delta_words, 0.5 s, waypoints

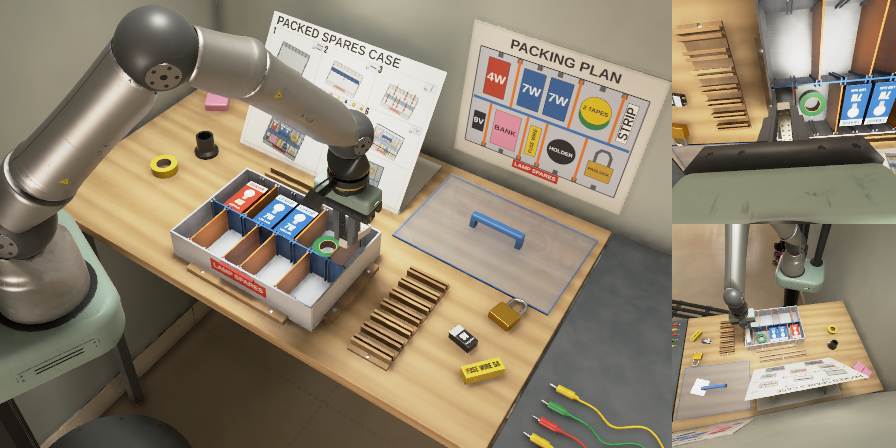R 29 903 898, 0 100 0, -82 0 57, 17. Base. Camera 1016, 1 70 72, 100 -1 0

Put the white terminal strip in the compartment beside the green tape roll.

R down 31 away 1 close 17
